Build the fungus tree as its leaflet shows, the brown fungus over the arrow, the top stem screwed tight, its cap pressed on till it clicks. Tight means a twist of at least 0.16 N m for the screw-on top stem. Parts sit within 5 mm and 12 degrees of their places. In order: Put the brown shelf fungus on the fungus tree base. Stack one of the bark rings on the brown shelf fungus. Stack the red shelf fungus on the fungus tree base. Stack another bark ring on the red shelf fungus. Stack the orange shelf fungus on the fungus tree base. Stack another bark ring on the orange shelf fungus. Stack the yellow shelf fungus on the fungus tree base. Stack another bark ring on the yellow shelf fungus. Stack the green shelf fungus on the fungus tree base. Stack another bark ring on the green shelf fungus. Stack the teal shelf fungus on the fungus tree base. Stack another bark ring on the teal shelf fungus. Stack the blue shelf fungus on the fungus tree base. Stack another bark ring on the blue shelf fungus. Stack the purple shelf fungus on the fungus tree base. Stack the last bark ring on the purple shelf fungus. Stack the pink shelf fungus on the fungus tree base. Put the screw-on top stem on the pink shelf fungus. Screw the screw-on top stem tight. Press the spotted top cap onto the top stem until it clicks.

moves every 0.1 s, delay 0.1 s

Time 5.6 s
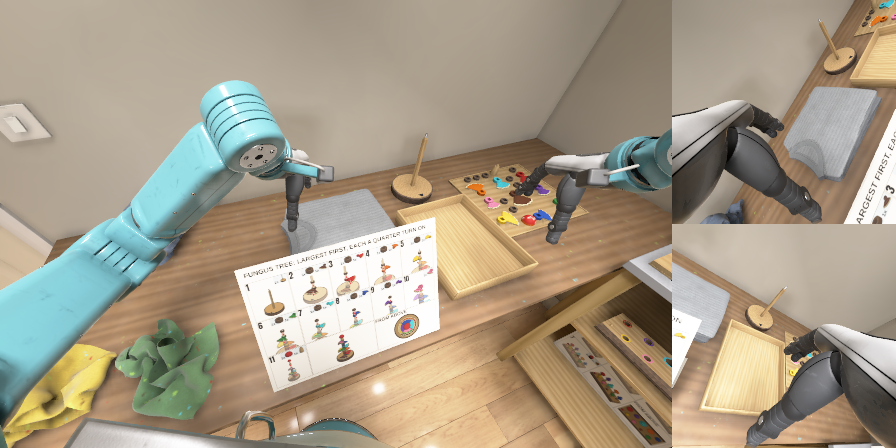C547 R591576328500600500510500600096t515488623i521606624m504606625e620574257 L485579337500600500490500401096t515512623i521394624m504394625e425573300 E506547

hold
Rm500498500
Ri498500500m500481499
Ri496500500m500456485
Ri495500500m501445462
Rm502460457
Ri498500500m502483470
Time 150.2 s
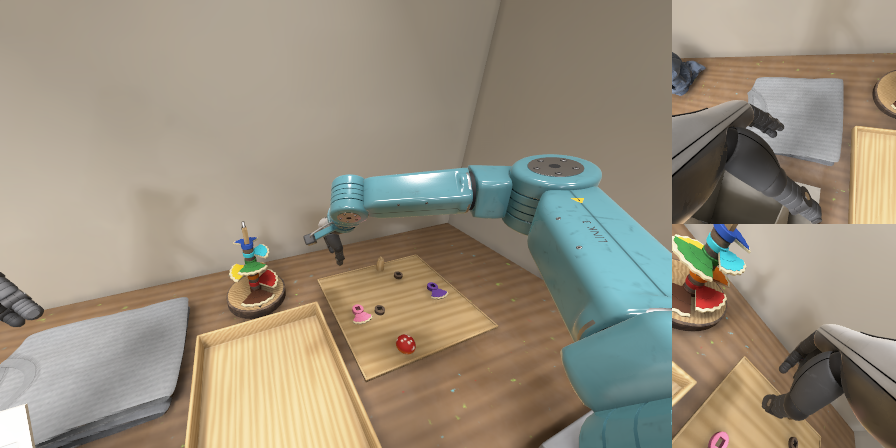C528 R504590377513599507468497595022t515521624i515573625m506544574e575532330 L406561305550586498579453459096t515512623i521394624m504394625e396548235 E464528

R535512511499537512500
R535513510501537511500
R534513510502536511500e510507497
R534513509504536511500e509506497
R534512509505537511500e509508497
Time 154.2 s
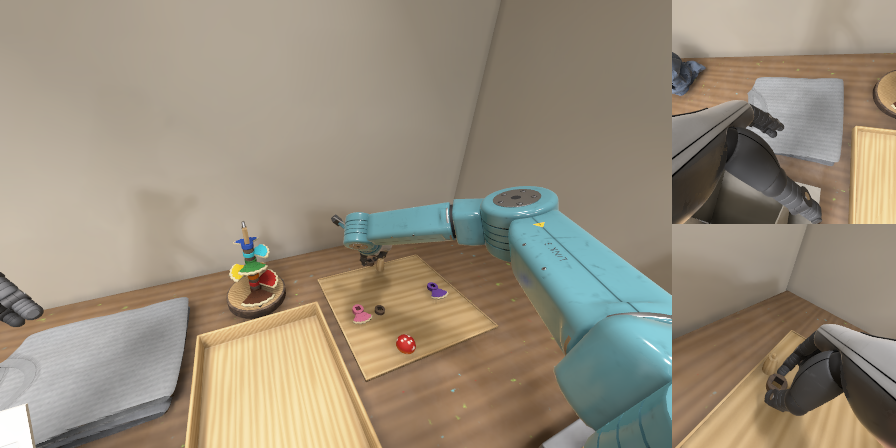C528 R525610399481593533583497556012t515528625i515565625m507544566e571544332 L406561305550586498579453459096t515512623i521394624m504394625e396548235 E464528

R447467491500465500500t501507498i501493498e501486499
R452459492500464500500t501508498i501492498m500501499e503482498
R457452494500464500500t500509498i501491498m500501498e505482497
R463448495499465501500t500510498i501491498m500501498e504482497
R465446496499465501500t500511497i501490497m500500498e501482497
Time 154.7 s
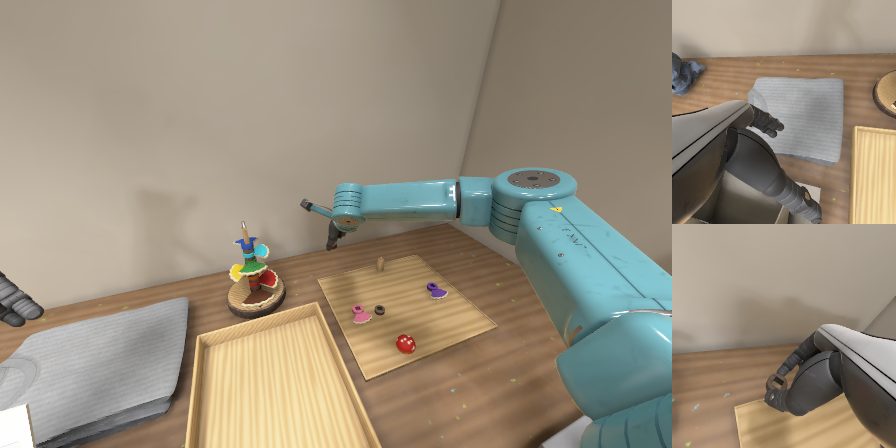C528 R498590394466593515533497595012t515528624i515565625m507545565e572537332 L406561305550586498579453459096t515512623i521394624m504394625e396548235 E464528

R462448496500464501500t501511497
R456453495500464500500t501509498i501491498
R449463493500465500500t501510498i502490498
R443471492501467500500t501509498i502491498
R443481491501474500500t501508498i501492498
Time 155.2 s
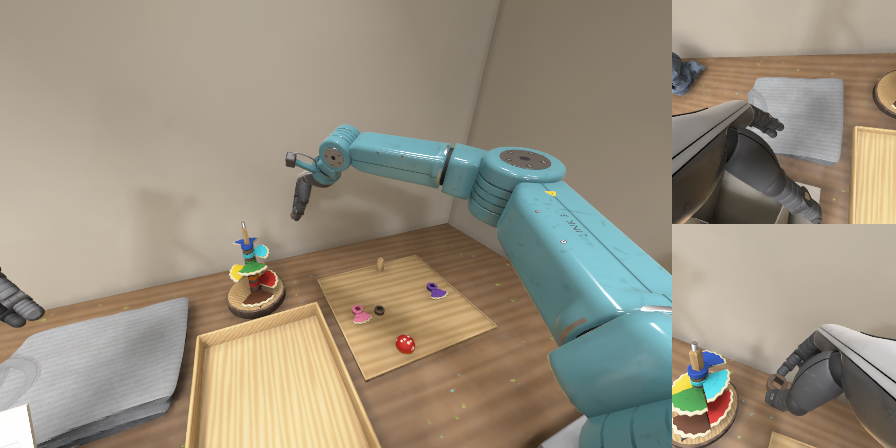C528 R475566390464593491470498595011t514528624i515565626m507544563e564530332 L405561305550586498579453459096t515512623i521394624m504394625e396548235 E464528

R447488491500482501500t501507498i501493498
R459495493500491501500t501508498i501492498
R473499496501497500500t500505499i500495499
R487500498m500500502
hold
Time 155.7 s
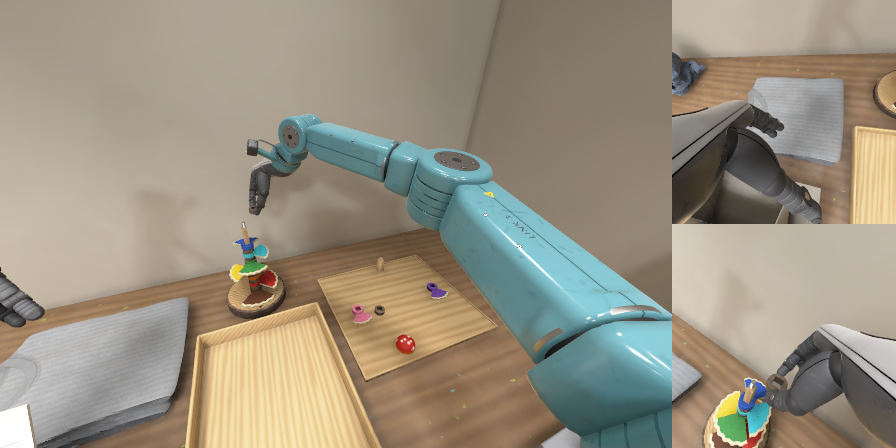C528 R453561386467593483449497586012t515528624i515565626m507544563e541530332 L405561305550586498579453459096t515512623i521394624m504394625e396548235 E464528

Rm500500503
hold
R499500499
R492501496500501500500e494496499
R484503493500502500500e489495497
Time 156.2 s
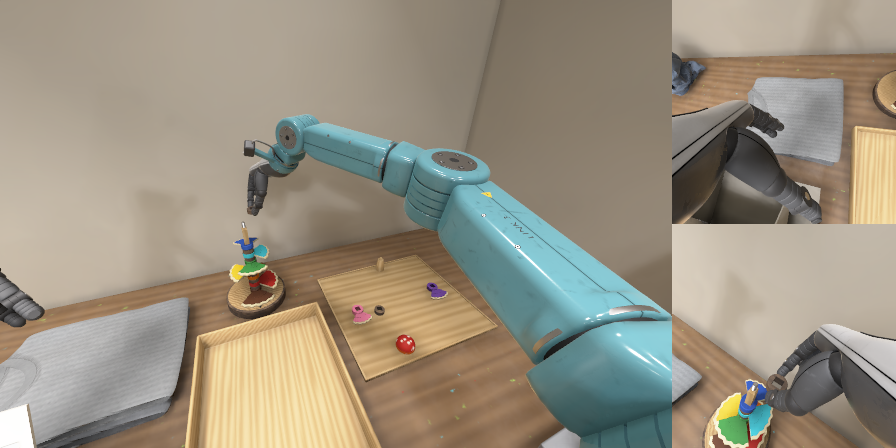C528 R452561386466593484449497586012t514528624i515565626m507544566e540530332 L405561305550586498579453459096t515512623i521394624m504394625e396548235 E464528

R484507493500502500500
R489511495500502500500
R495514497
R498514499
R500514500
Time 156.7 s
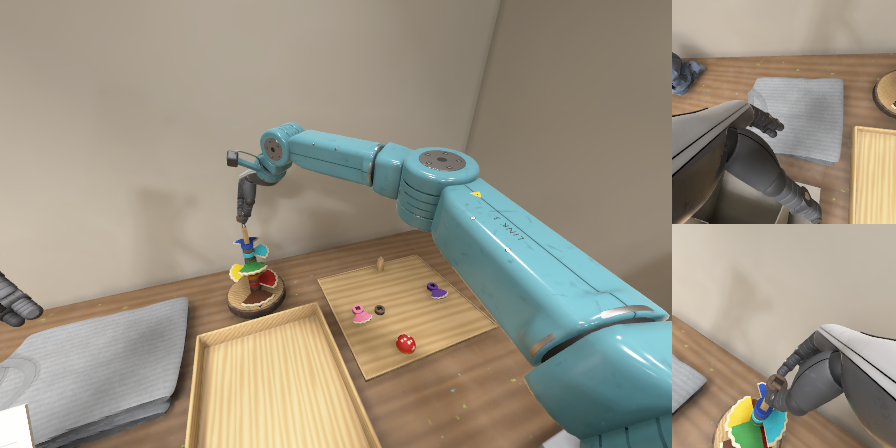C528 R447566383466593484452497588012t514528624i515565626m507544566e536530331 L406561305550586498579453459096t515512623i521394624m504394625e396548235 E464528

R500513500
R500513500
R500515500
R500520500
R500524500t500504499i501496499
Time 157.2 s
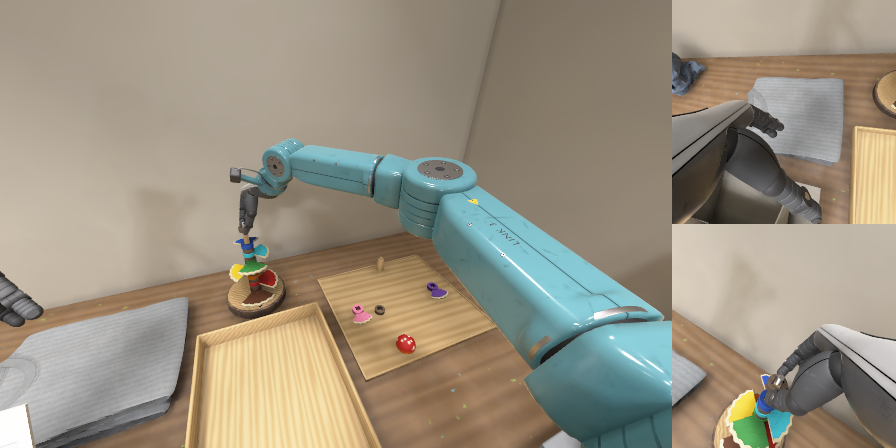C528 R447573383466593484452497588012t514528624i515565626m507544566e537533332 L406561305550586498579453459096t515512623i521394624m504394625e396548235 E464528

R500522500t500501500i500499500
R500515500t500499500i500501500
R500507500t500499500i500501500
R500502500t500498500i500502500
Rt500497500i500503500
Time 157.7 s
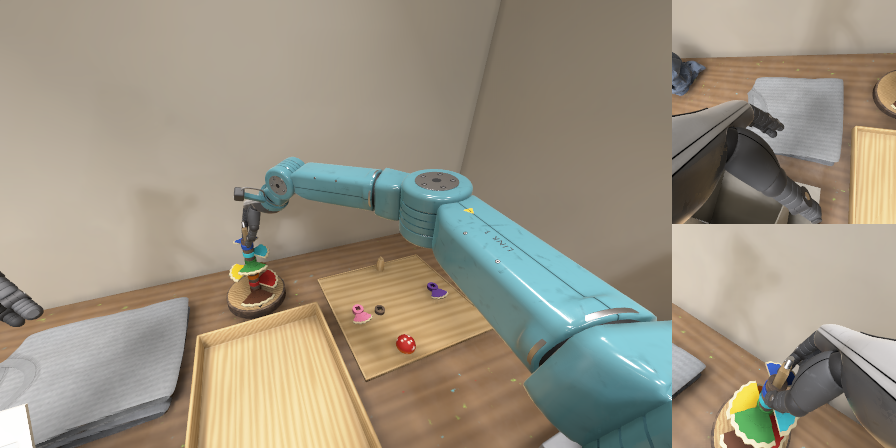C528 R447581383466593484452497588014t514526625i515567626m507544566e538538332 L406561305550586498579453459096t515512623i521394624m504394625e396548235 E464528

Rt500495500i500506500m500500501
Rt501496500m500500502
Ri500503500m499499505
R501499500m499499505
R506494503m500500505
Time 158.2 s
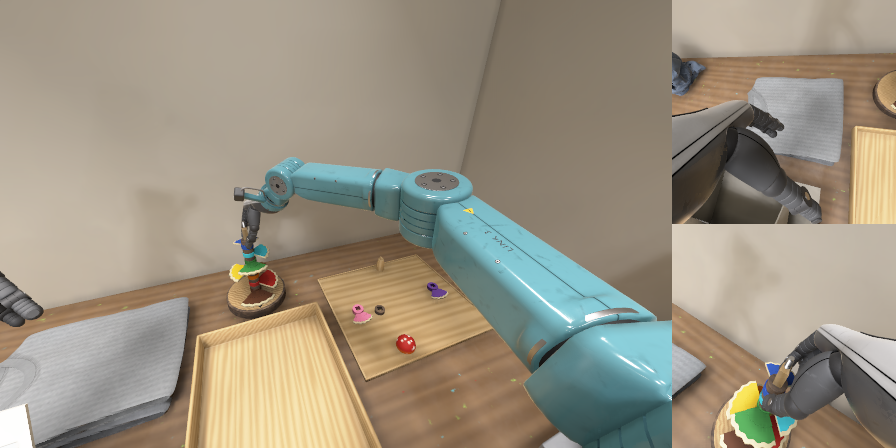C528 R447581383466593484452497588022t515522625i515573626m506544570e538538332 L406561305550586498579453459096t515512623i521394624m504394625e396548235 E464528

R513489505m500500502
R523485505m500500502e521490502
R532484503500499500500e532490502
R537489495500492502500e543497502
R540497486501484504500
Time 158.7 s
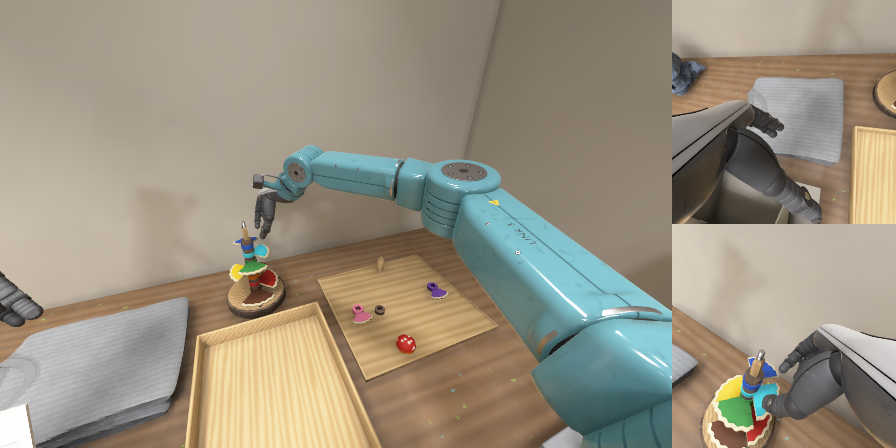C528 R458575385466593484451496587022t515521625i515573626m506543574e546535333 L406561305550586498578453459096t515512623i521394624m504394625e396548235 E464528

R545502480502476506500
R550504477501471508500
R547503478501471508500
R540502481500475507500
R529501485499483505500
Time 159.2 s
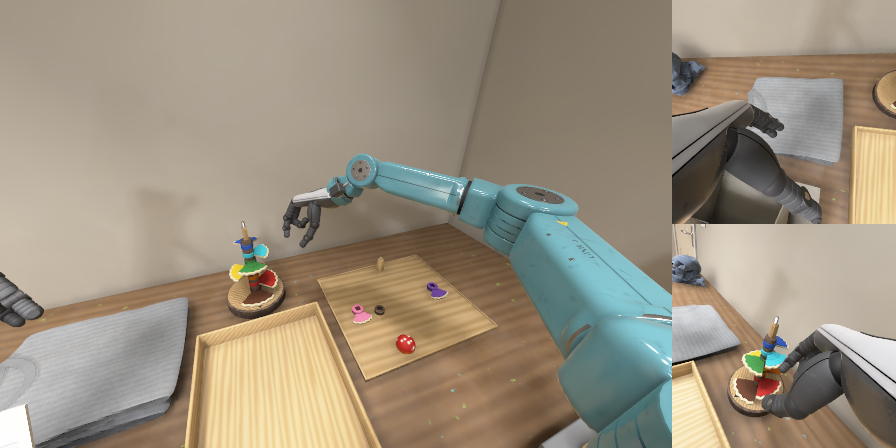C528 R481576374465589472419486558022t515521625i515573626m506543574e573543332 L405561305550586498579453459096t515512623i521394624m504394625e396548235 E464528

R520501490499491502500
R510501494
hold
R500500500
hold
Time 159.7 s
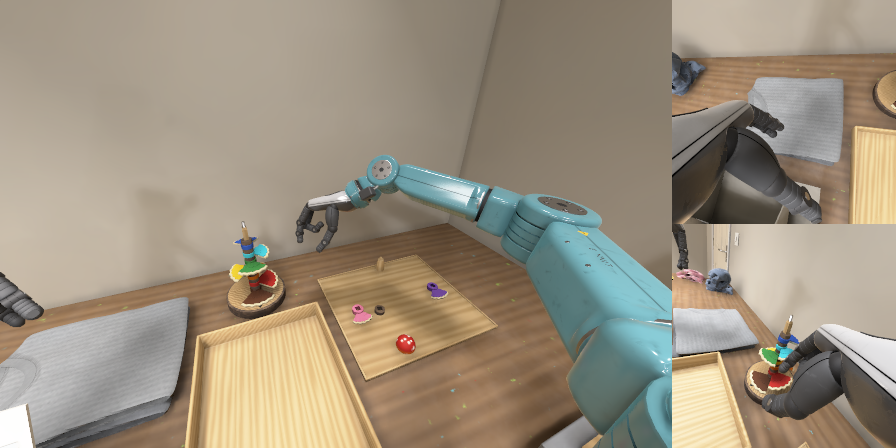C528 R488576370466588467414484548022t515521625i515573626m506543574e580546329 L406561305550586498579453459096t515512623i521394624m504394625e396548235 E464528

R500499500
R500495499e499500499 L501495500e501495500
R500488499501500501500e498501498 L501488499e504488499
R501481499e496498497 L501480499e507480498
R501475499e493493497 L501475499e509476499
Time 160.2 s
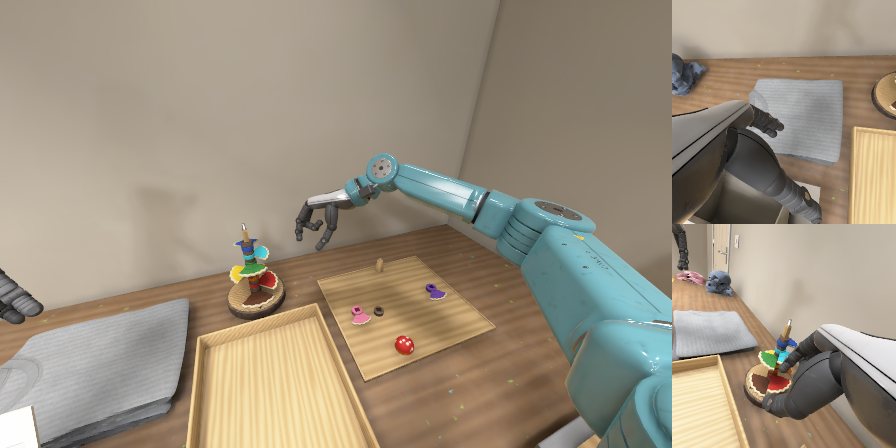C528 R487575371465588468414483548022t515521625i515573626m506543574e579549330 L405560306550586498579453459096t515512623i521394624m504394625e396549236 E464528

R500471500e491490497 L500471499e510474501
R500473500e491489497 L499473500e510476501
R500478500e492487497 L500477500e509478500
R500479500e492486497 L500479500e508479499
R500480500e492486497 L500480500e508479500
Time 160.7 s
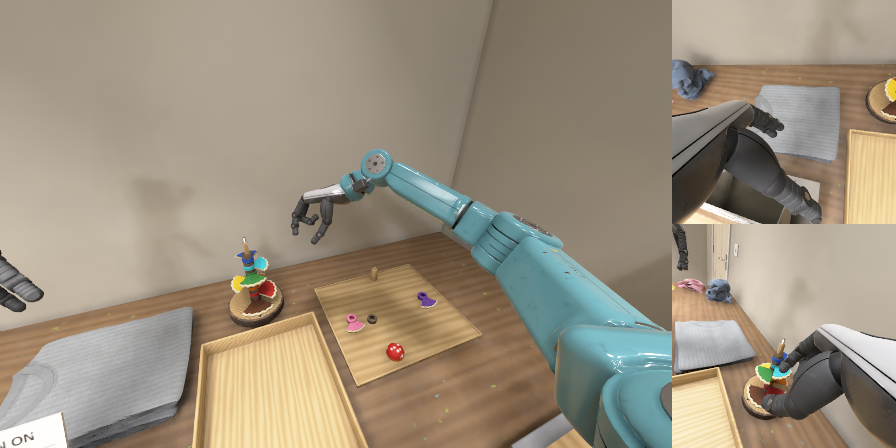C528 R485574375465588468414483548022t515521625i515573626m506543574e572556333 L402559310550586498578453459096t515512623i521394624m504394625e398548240 E464528

R500480501e492486497 L500480501e508479500
R499481500e492487497 L500481501e508480500
R499481500e491488497 L500481501e508481500
R500483500e490489496 L499482500e508482500
R500487501e490490496 L499487500e507484499
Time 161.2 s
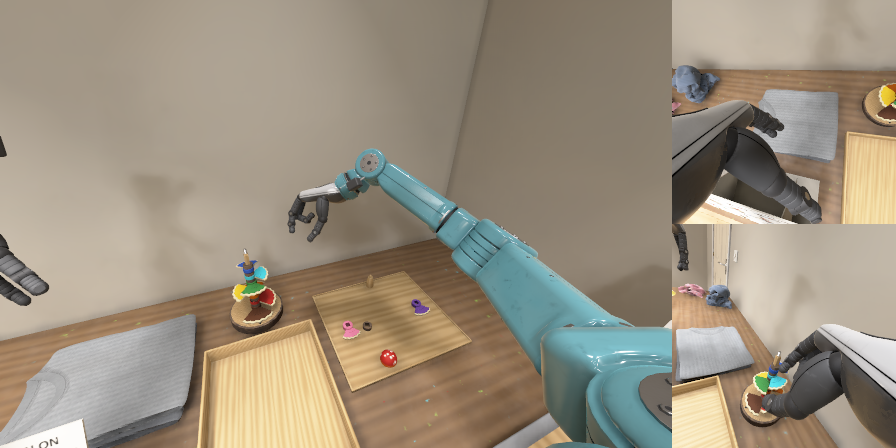C528 R482574378465588468414483548022t515521625i515573626m506543574e566560334 L400559313550586498578453459096t515512623i521394624m504394625e400548244 E464528

R499494501499500499500e490497497 L500495501
R499500501e493502499
hold
hold
R501498499
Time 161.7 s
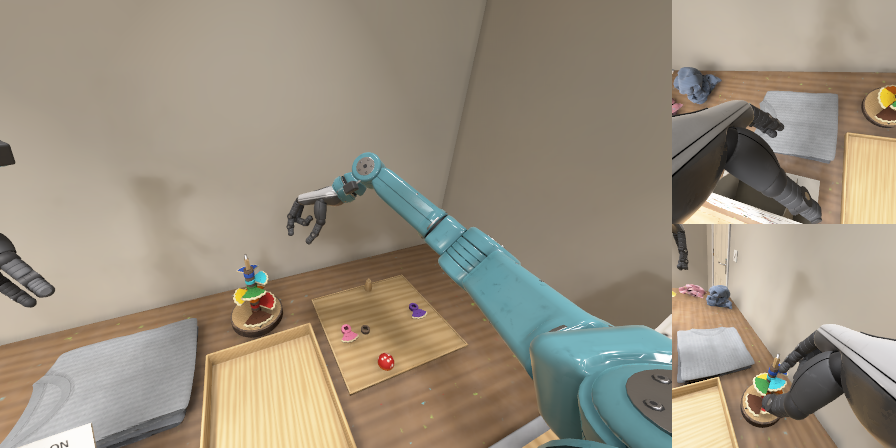C528 R481577380466588467414485548022t515521625i515573626m506543574e562563334 L399562315550586498578453459096t515512623i521394624m504394625e401548244 E464528

hold
B500500505
B501500516
B502499529
B502498542
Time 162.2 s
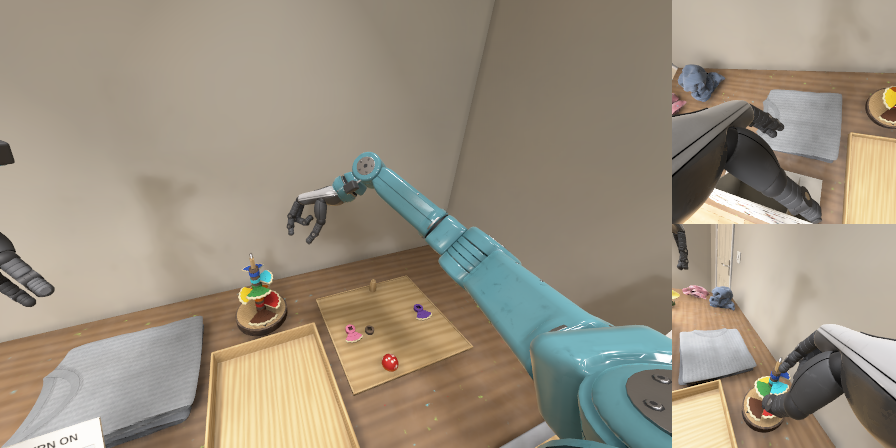C528 R481577380466588467414484548022t515521625i515573626m506543574e563563333 L399561315550586498579454459096t515512623i521394624m504394625e401548246 E464528

B503498553
B504498562
B504498568
B504497573
B504497575
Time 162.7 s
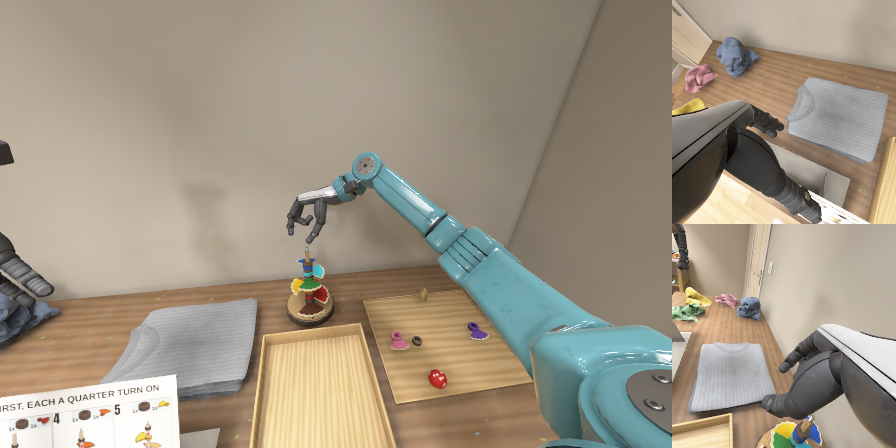C528 R481577380466588467414484548022t515521625i515573626m506543574e565563332 L399562315550586498579453459096t515512623i521394624m504394625e402548247 E464528

B504497574
B504498571
B504498566
B504498558
B503498548
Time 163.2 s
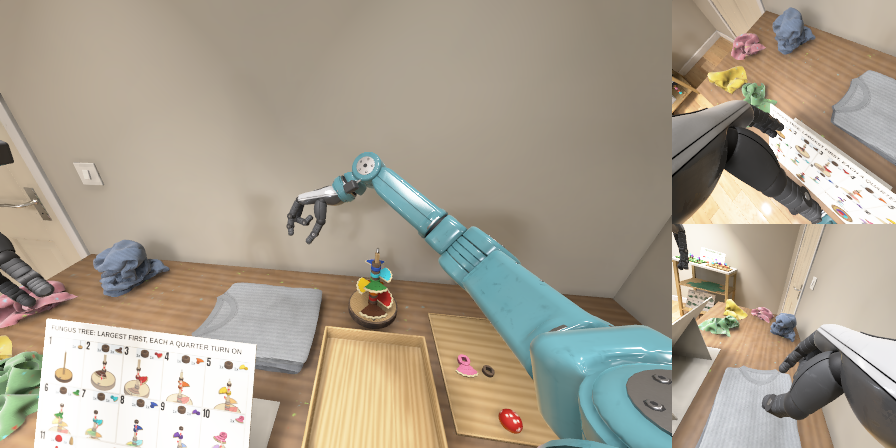C528 R481577380466588467413485548022t515521625i515573626m506543574e564563332 L399562315550586498578453459096t515512623i521394624m504394625e402548247 E464528

B502498537
B501499525
B501500511
hold
hold
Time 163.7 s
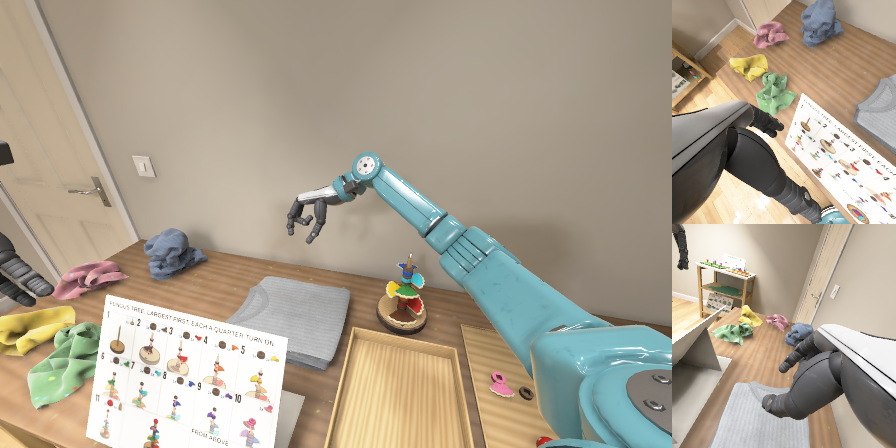C528 R481577380466588467414484548022t515521625i515573626m506543574e562563334 L399561315550586498578453459096t515512623i521394624m504394625e401548245 E464528

hold
hold
hold
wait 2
E495503
E474512
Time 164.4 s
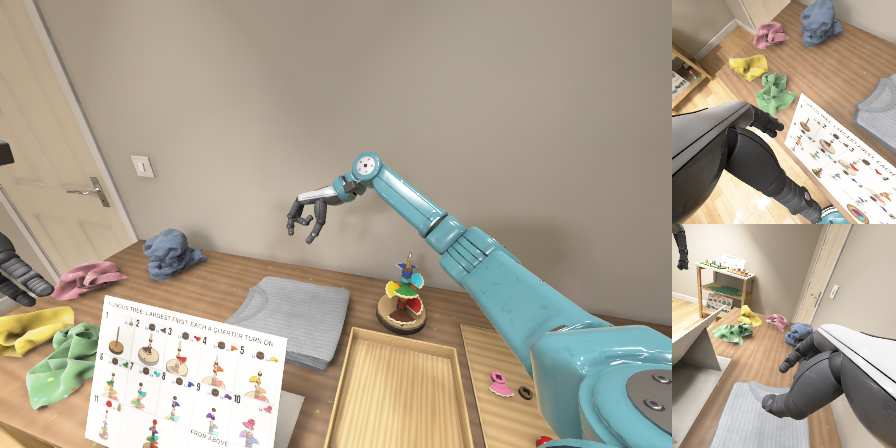C528 R481577380466588467414484548022t515521625i515573626m506543574e562563334 L399561315550586498579453459096t515512623i521394624m504394625e401548245 E464528

E442525
E411538
E393546
E395545
E417536
